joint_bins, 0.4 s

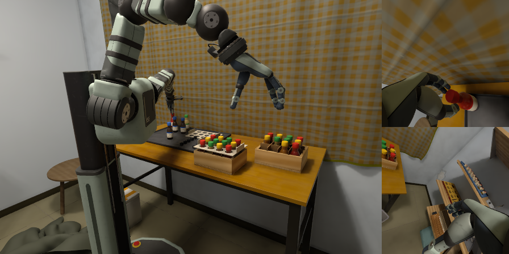R joints 166 -15 -45 110 -47 -25 0, 470 -306 379, 0 0 -100, 100 0 0, 81, tips 13 -10 103, 18 89 104, 3 90 105, -11 90 102. L joints 152 71 -91 51 -17 -20 35, 48 863 121, 1 0 -100, 25 -97 0, 34, tips 13 -16 104, 20 -62 105, 5 -63 105, -8 -34 55. Torso joints 676. Base. Camera 377 -825 472, -11 96 -27, 99 10 -4

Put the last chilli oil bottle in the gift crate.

128 128 128 128 128 129 128 255 128 128 128 128 128 128 128 128 128 128 128 128 157 128 133 130 159 125 97 108 128 128 128 128 128 128 128 128 128 128 128 128 129 128 128 128
